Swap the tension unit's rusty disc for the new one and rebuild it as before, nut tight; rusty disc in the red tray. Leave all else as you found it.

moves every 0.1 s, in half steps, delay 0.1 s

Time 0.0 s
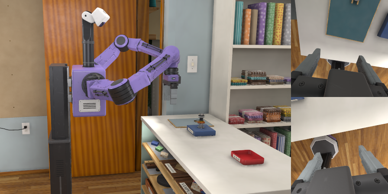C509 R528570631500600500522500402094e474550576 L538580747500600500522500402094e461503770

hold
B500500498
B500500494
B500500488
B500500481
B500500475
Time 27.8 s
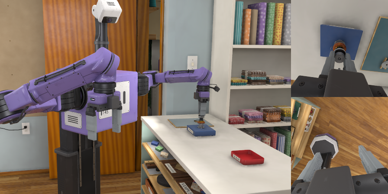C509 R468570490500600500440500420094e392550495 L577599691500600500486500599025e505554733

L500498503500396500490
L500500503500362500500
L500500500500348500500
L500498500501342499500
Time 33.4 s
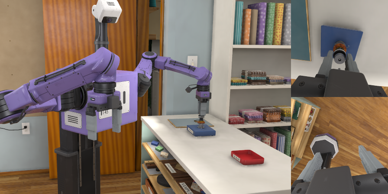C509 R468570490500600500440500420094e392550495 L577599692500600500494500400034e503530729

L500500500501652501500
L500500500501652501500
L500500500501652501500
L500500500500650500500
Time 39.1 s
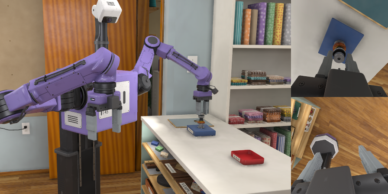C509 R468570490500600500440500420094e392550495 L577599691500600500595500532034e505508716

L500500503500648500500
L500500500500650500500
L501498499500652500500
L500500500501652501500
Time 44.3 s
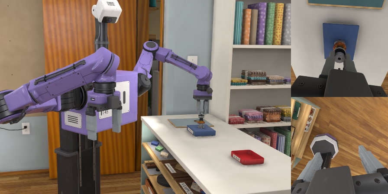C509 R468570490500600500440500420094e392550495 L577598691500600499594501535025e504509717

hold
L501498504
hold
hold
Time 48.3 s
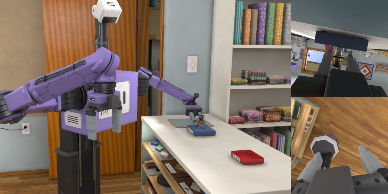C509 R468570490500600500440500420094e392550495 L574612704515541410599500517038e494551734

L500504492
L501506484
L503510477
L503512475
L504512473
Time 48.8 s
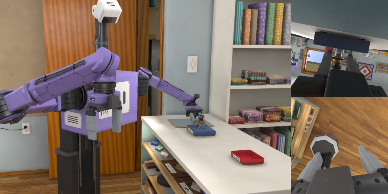C509 R468570490500600500440500420094e392550495 L575613701515541410599500516038e494551734

L503512475
L501508482
hold
hold
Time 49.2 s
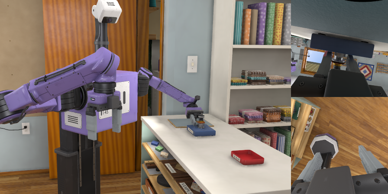C509 R468570490500600500440500420094e392550495 L575614698515541410599500516038e494551734

L501502499500500500478
hold
L500502500
hold
hold
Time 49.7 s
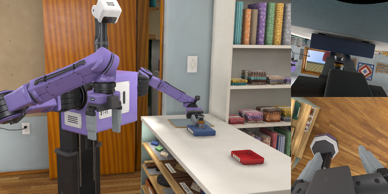C509 R468570490500600500440500420094e392550495 L575614698515541410599500516025e494551734

hold
L499494513506500500500
L497484528513500501500
L498476549530500504500
L503474562545500509500
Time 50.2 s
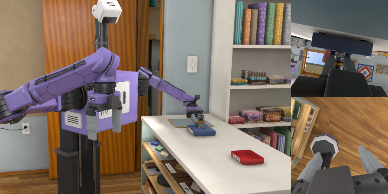C509 R468570490500600500440500420094e392550495 L575613701515546412599500516025e493549734

L510484564562500512500
L518498558572500513500
L524508552578500513500
L528512551579500514500e531434480
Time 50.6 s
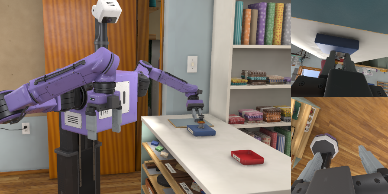C509 R468570490500600500440500420094e392550495 L577611711511574434599500516025e495538732

L530514550581500513500
L528514551581500513500
L528516551581500513500
L528516551581500513500
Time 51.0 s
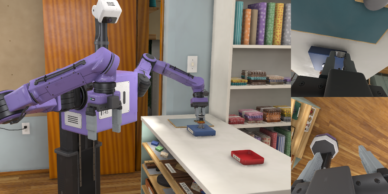C509 R468570490500600500440500420094e392550495 L581614719504596472599500516025e502528728

L528516551581500513500
L527518552581500513500
L522522548576500512500
L520526545569500510500
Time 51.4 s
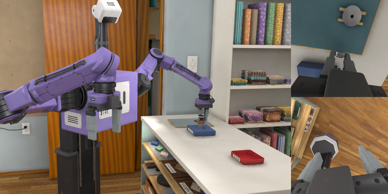C509 R468570490500600500440500420094e392550495 L586617728496598519599500517025e514522722

L514528534554500509500
L507528524538500507500
L501522513523500503500
L499512507
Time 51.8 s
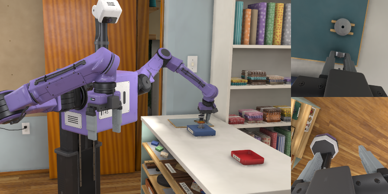C509 R468570490500600500440500420094e392550495 L587621731493592539599500516025e522523719

hold
hold
hold
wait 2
L500502500500500500513
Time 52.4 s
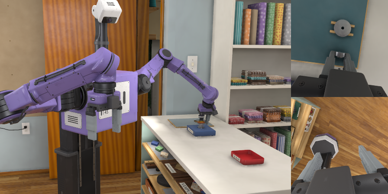C509 R468570490500600500440500420094e392550495 L587622731494591540599500516025e523523719

hold
hold
hold
L499500501499500501500
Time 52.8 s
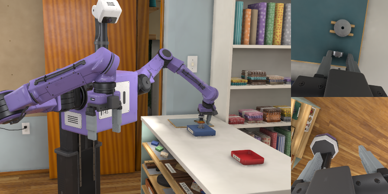C509 R468570490500600500440500420094e392550495 L587622731494591540599500516038e523523719

L499498501492500500500
L499498501483500497500
L500496500469500494500
L500494503455500491500
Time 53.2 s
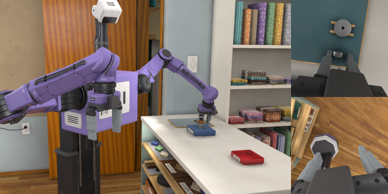C509 R468570490500600500440500420094e392550495 L587622731494593536599500516038e521523720

L500494503441500488500
L500494503431500487500
L500494503428500487500
L501494501425500487500
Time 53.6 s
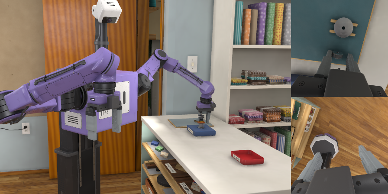C509 R468570490500600500440500420094e392550495 L587621732499600505599500517038e513527725

L501496501425500487500
L500498500425500487500
L500498500427500486500
L501498501428500487500
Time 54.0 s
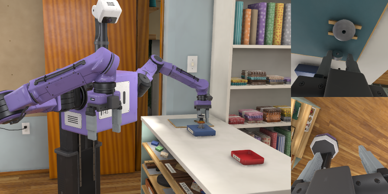C509 R468570490500600500440500420094e392550495 L587620732505594466599501517038e510536729

L501498501431500487500
L501498501435500488500
L503498500448500490500
L503498500460500491500
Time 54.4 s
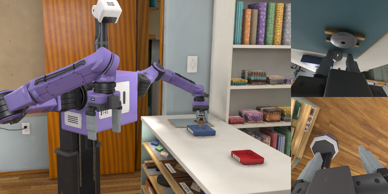C509 R468570490500600500440500420094e392550495 L587620733510574434599501517038e515548730

L501498499477500494500
hold
hold
hold
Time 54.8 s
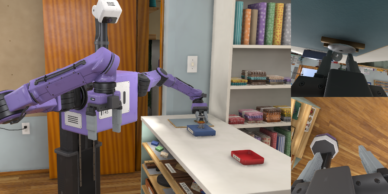C509 R468570490500600500440500420094e392550495 L587620733513564425599500516038e518551729

L500500500
hold
L497500500
L493500501
L490500501500500500478
hold
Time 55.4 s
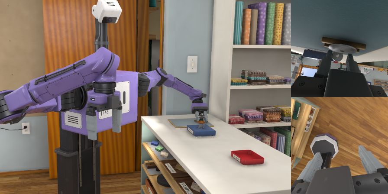C509 R468570490500600500440500420094e392550495 L586620733512564424599500516024e517551729

hold
hold
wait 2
L500494500507500501500
L501490501517500503500
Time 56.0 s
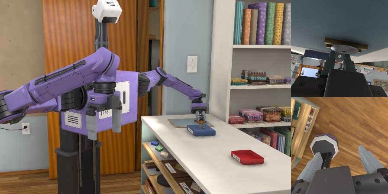C509 R468570490500600500440500420094e392550495 L586620733512566425599500516024e516551729

L504486501534500506500
L506484503548500509500
L508488503561500510500
L511494503568500512500
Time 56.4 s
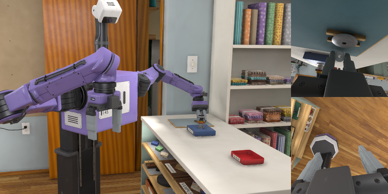C509 R468570490500600500440500420094e392550495 L586618733509580441599501517024e512543730

L513498501572500510500
L514500503573500512500
L514502503575502510500
L513502504575502513500e526446472
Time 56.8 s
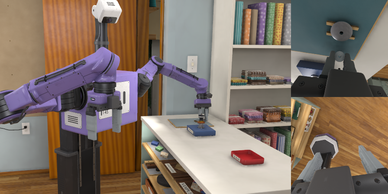C509 R468570490500600500440500420094e392550495 L588618734504597476599501517024e512531727

L513502504575502513500
L513502504573500512500
L513504504572500510500
L511506503566500510500
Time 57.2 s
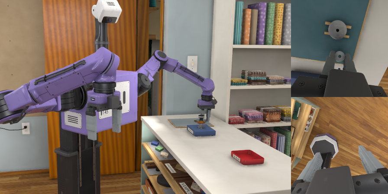C509 R468570490500600500440500420094e392550495 L590619734496598520599500517024e518525722

L510508501557500509500
L508510503542500506500
L506514503530500504500
L503514503520500503500
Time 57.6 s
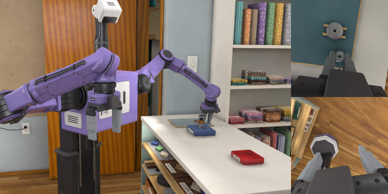C509 R468570490500600500440500420094e392550495 L592620735493591541599500517024e525524718

hold
hold
hold
hold
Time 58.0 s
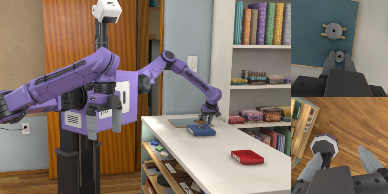C509 R468570490500600500440500420094e392550495 L592621735492589546599500517024e527525717

L500500500500500500516
hold
hold
hold
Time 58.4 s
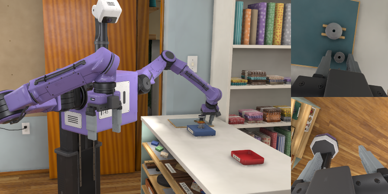C509 R468570490500600500440500420094e392550495 L592622735492589546599500517040e527525717

L500498500
L500486497494500500500
L501468493487502499500
L500438483472510500500
L497412475459522501500
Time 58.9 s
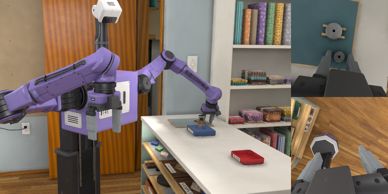C509 R468570490500600500440500420094e392550495 L592618734493591541599501515040e525523718

L493394465450540504500
L490388459446554505500
L485396448449566505500
L480408438455574503500
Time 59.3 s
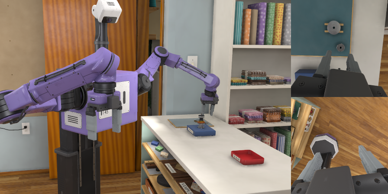C509 R468570490500600500440500420094e392550495 L591601728498599517599504490040e513519721

L475432424466582503500
L468452414476586501503
L464472404486590503500
L459484397493590501503
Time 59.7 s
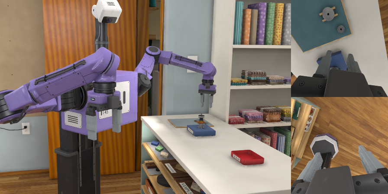C509 R468570490500600500440500420094e392550495 L587592717500600502588501453043e504520725

L458492395497590503500e477520514
L458496395499590501500
L461500404499588501500
L466506415500582500500
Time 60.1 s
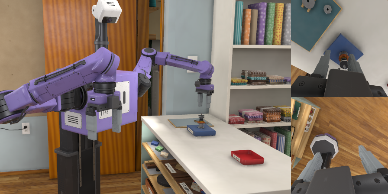C509 R468570490500600500440500420094e392550495 L580591701500600500556500417046e501523727

L475514441500566500500
L485518465500548500500
L493516484499528501500
hold
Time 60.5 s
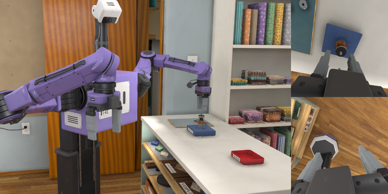C509 R468570490500600500440500420094e392550495 L576593692500600500524500403046e501527728

hold
L500500500500502500500
hold
hold
L500516500
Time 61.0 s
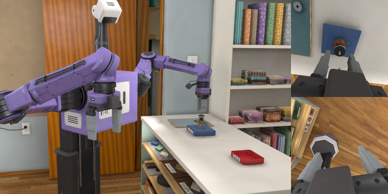C509 R468570490500600500440500420094e392550495 L576594691500600500519500402046e502527728

L500532500
L501546499
L501548499
L499536499
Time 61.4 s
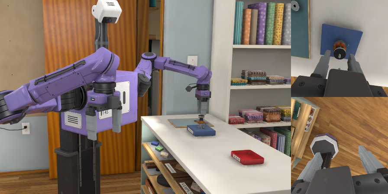C509 R468570490500600500440500420094e392550495 L576599691500600500520500402046e503528729

L499520499
hold
L500502500500500500481
hold
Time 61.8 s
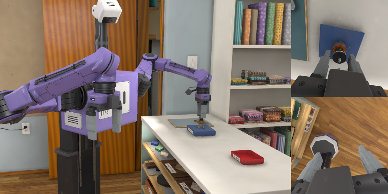C509 R468570490500600500440500420094e392550495 L576602691500600500519500402033e503529729

hold
hold
hold
L500500500500500500490
hold
